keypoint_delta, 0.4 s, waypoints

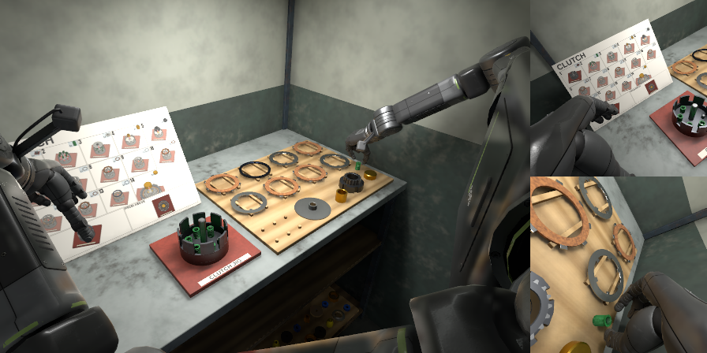R 335 543 1014, 28 93 24, -65 0 76, 16, tips 15 25 124, 15 68 126, 6 44 74, -10 40 66, -21 39 59. L -289 335 423, 29 94 17, 52 0 -86, 96, tips 15 12 123, 21 -106 124, 4 -106 125, -13 -107 122, -28 -104 102. Base. Camera 1349, 1 52 85, 100 -2 0

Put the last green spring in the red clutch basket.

R501516499495500506501500498t500500501i500500500m500500499r500500499l499500500 L500500499499501501498501501 B500500500
